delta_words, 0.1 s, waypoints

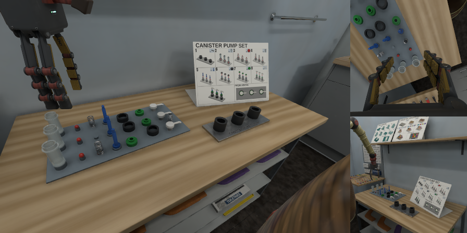R -233 171 323, 1 100 1, 10 0 -99, 78. Base. Camera 397, 3 57 82, 100 -6 0

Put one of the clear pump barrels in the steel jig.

R left 54 down 42 near 30 ccw 11 close 33 B500500500
